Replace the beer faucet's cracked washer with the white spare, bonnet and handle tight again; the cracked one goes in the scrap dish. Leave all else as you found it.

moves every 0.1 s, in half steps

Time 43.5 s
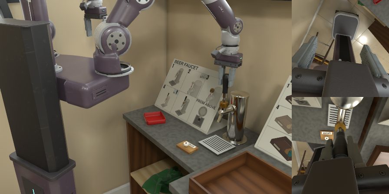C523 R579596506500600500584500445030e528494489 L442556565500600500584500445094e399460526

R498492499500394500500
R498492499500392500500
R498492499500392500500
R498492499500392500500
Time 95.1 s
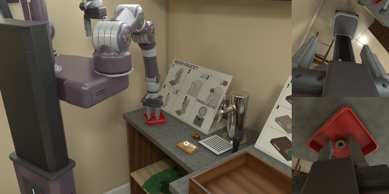C523 R507666568500600500594500466036e495546538 L441556565500600500584500445094e398460526

R499484497500500500504
R499468497
R499452497500502500500
R502446494498506499500
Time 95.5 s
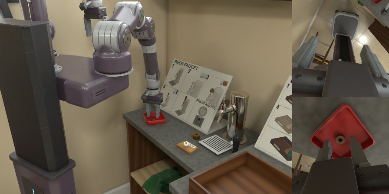C523 R507660568500600500594500466040e495540538 L441556565500600500584500445094e398460526

R510456478498508499500
R519470460500510500500
R531482439500516500500
R540488421500524500500
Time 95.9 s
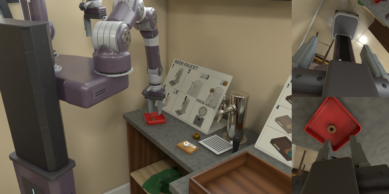C523 R511653561500600500591500458040e498532535 L441556565500600500584500445094e399460526

R544492411500528500500
R543492409500530500500
R543490409497532501500
R545490410497534501500
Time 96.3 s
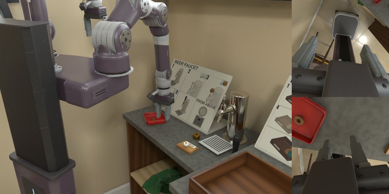C523 R520652542500600500580500439040e509527527 L441556565500600500584500445094e399460526

R544492411500534500500
R543492409500534500500
R545490410498534499500
R545490413498532499500
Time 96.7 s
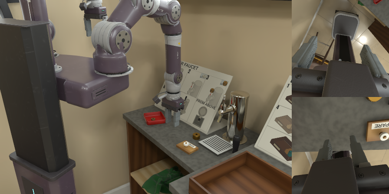C523 R529650523500600500563500422040e519524515 L441556565500600500584500445094e399460526

R544492411500530500500
R544492414500528500500
R539494425500522500500
R532496440500516500500
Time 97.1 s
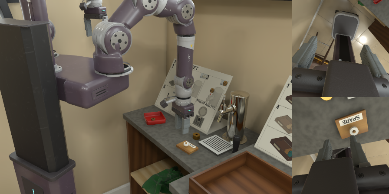C523 R537649505500600500546500411040e529522502 L442556565500600500584500445094e399460526

R522508462500510500500
R514520478500508500500
R507520493e493524488 Le499500502
R503512499
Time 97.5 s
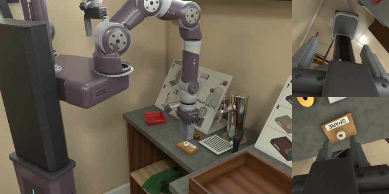C523 R541652499500600500541500409040e532526497 L442556565500600500584500445094e399460526

hold
R498500499
hold
R498498499
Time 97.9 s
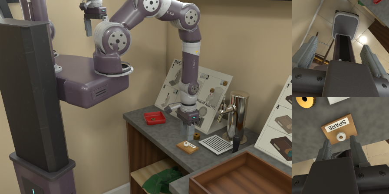C523 R541653500500600500541500409040e532526497 L441556565500600500584500445094e399460526

hold
hold
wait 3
R496498499
Re489500498
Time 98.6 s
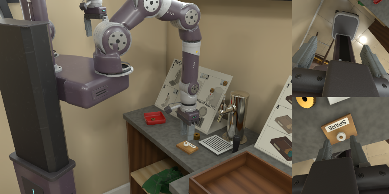C523 R541653500500600500541500409040e532526497 L442556565500600500584500445094e399460526

hold
hold
hold
R498506496e492510495 Le499500502
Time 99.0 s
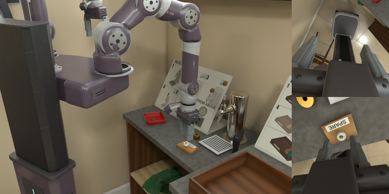C523 R541653500500600500541500409040e532526497 L441556565500600500584500445094e399460526

R496516495e492518495
R498526496e495528497 Le498502499
R497532498
R498526499
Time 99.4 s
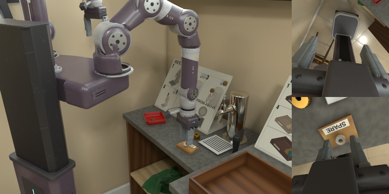C523 R540659499500600500541500409040e531532496 L441556565500600500584500445094e398460526

R500518500
R500508500
R498504499e491506496 Le500498500
hold
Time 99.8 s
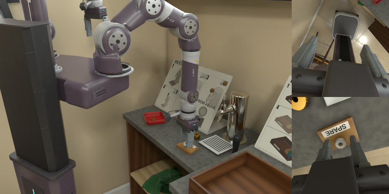C523 R541661499500600500541500409040e532534496 L442556565500600500584500445094e399460526

hold
hold
hold
R497498501500500500477
hold
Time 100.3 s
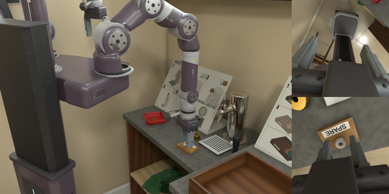C523 R541661499500600500541500409025e531535496 L442556565500600500584500445094e399460526

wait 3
R498498499500500500495
hold
hold
R497486498
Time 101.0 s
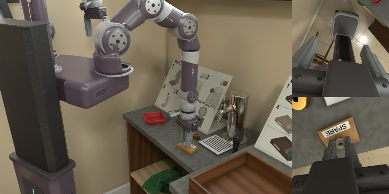C523 R540661499500600500541500409021e531535496 L442556565500600500584500445094e399460526

R497474498
R498462499
R498450499500502500500e502452501 Le502500501
R498428499500504500500e503430502 Le502500501
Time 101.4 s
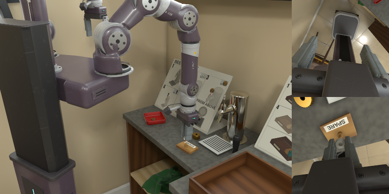C523 R540652499500600500540500408021e531527496 L441556565500600500584500445094e399460526

R498410499500504500500e496412499 Le501500498
R500398500500504500500e487402494 Le497500498
R502392501500506500500e478400490 Le497500498
R513392502499508502500
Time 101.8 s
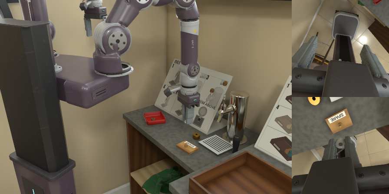C523 R541631499501600500536500407021e528508494 L441556565500600500584500445094e399460526

R528398504499508502500
R548406507499508502500
R562418512499508502500
R579430514499508502500
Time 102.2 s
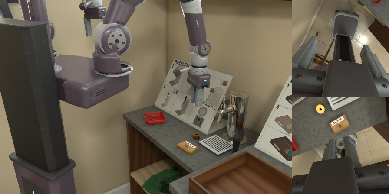C523 R552612501500600500531500405021e523493490 L441556565500600500584500445094e399460526

R590442516500508500500
R594452516498506499500
R592460517498506499500
R577468514
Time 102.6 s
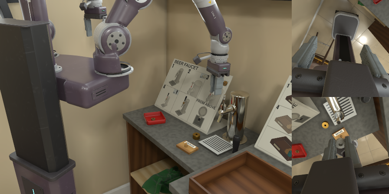C523 R571603504499600499527500404021e527493490 L442556565500600500584500445094e399460526

R558478509501504498500
R538496508
R521512504
R509516501
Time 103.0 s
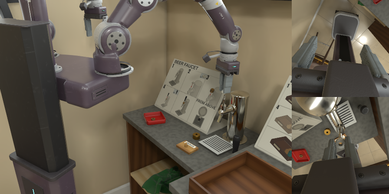C523 R579603506499600500525500403021e531497490 L442556565500600500584500445094e398460526

R502510501
hold
R496500499
hold
hold
